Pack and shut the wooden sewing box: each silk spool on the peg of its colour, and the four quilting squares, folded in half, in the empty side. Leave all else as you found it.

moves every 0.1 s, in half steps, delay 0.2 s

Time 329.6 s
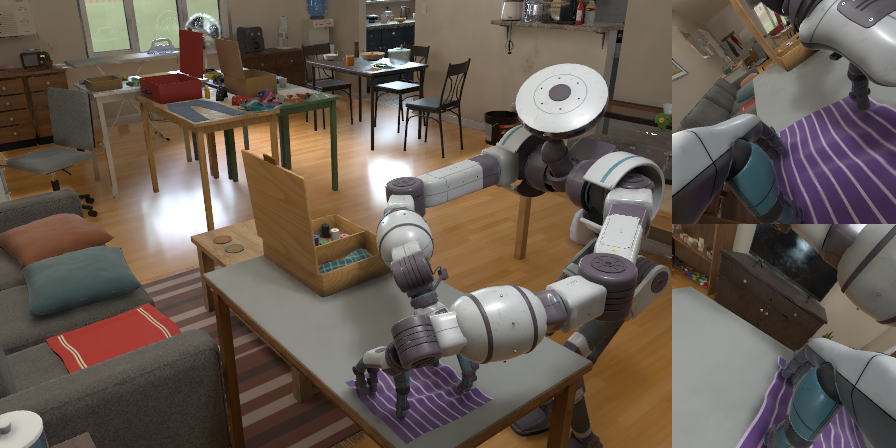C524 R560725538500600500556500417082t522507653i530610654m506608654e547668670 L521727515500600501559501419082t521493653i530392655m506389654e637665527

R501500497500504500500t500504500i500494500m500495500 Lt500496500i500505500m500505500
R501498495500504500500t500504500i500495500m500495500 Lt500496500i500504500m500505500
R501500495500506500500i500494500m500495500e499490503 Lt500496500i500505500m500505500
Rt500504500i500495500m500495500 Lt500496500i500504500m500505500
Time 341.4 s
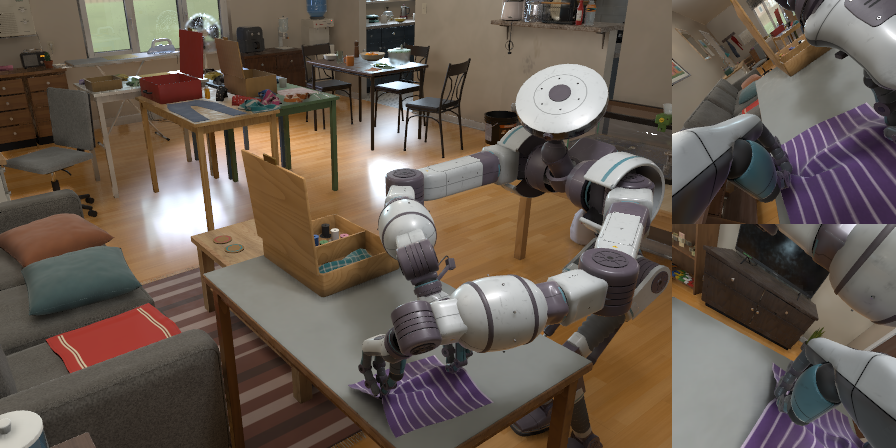C524 R561717537500600500549500413000t521554651i530566654m507566653e546662670 L520719515500600501559501419000t521446650i530433653m506433653e637662526

R499492503
R500494500 L500496500
hold
hold
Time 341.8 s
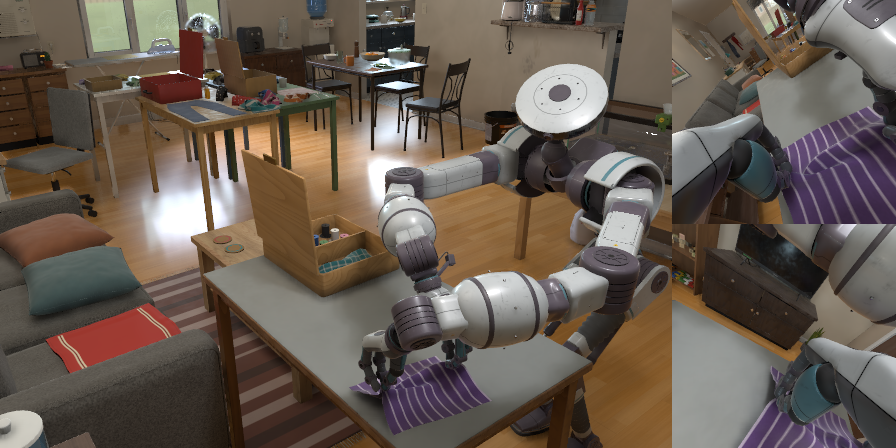C524 R561715537500600500549500413000t521554651i530566654m507566653e546661670 L520716515500600501559501419000t521446650i530433653m506433653e637661526

hold
R500498500 L500498500
R499494503 L500494500
R498490504500498500500 L500490500
R496488505 L500486500
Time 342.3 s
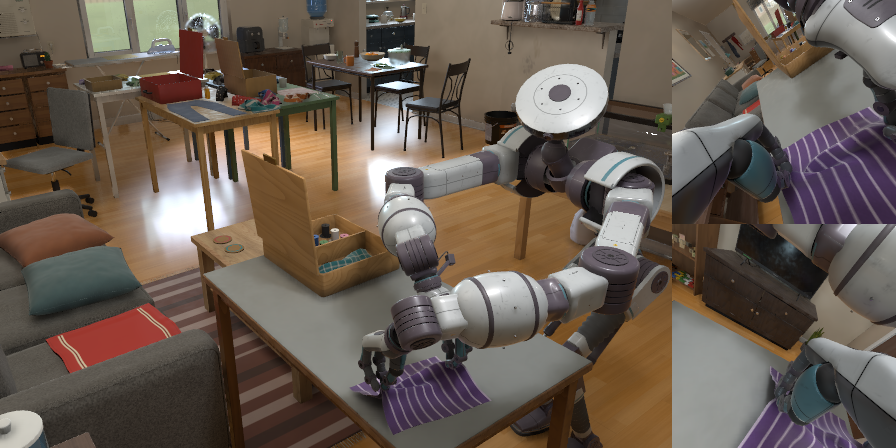C524 R561714537500600500549500413000t521554651i530566654m507566653e546660670 L520716515500600501559501419000t521446650i530433653m506433653e637661526

R497484506500496500500 L500484500
R495482508500494500500 L499480498e501482502
R496480509500494500500 L500478500
R495480508500496500500 L500476500
